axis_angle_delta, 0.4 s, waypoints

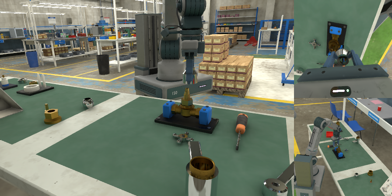R 432 -217 156, 1 0 -100, -67 74 -1, 50. Base. Camera 964 -731 325, -80 51 -32, 54 84 -4

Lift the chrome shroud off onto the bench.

position: -2.1 3.0 -4.2; rotation: 0.01 0.00 -1.00 47.2; gripper: 4.0
base: 0.0 0.0 0.0
